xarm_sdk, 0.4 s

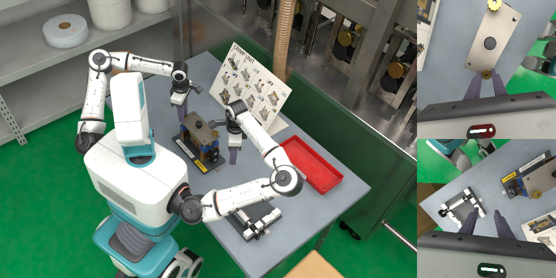R 358 -192 227, 0 0 -100, 84 54 0, 46. L 448 121 181, 0 0 -100, -96 -28 0, 28. Base. Camera -440 -624 1422, 53 36 -77, 57 -82 0
right.set_servo_cartesian([358.0, -191.9, 227.1, 179.8, -0.2, 122.8])
right.set_gripper_position(308)
left.set_servo_cartesian([448.2, 120.7, 180.5, -179.9, -0.2, -73.5])
left.set_gripper_position(187)
base.move(0.0, 0.0, 0.0)

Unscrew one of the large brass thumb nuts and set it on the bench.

right.set_servo_cartesian([358.2, -191.9, 227.0, 179.8, -0.2, 122.8])
left.set_servo_cartesian([448.0, 120.7, 179.3, -180.0, -0.2, -75.7])
left.set_gripper_position(287)
base.move(-0.2, 0.0, 0.0)
